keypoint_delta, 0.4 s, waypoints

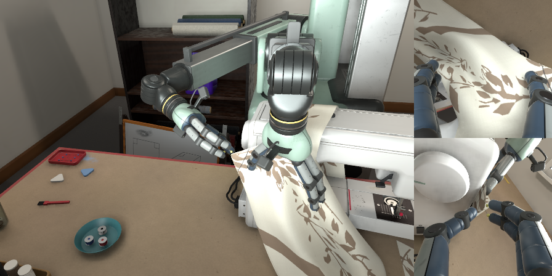R 24 354 567, 70 34 -63, -43 -50 -75, 17, tips 0 -18 146, 12 16 147, -12 16 147. L 134 380 477, 7 97 21, -73 -9 67, 126, tips 0 75 145, 12 -74 147, -12 -74 147. Camera 573, -2 50 87, 100 4 0

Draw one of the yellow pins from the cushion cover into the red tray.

R498497493494494491504506509t500506500i500495500m500495500 L500500500501501501500500500t500501499
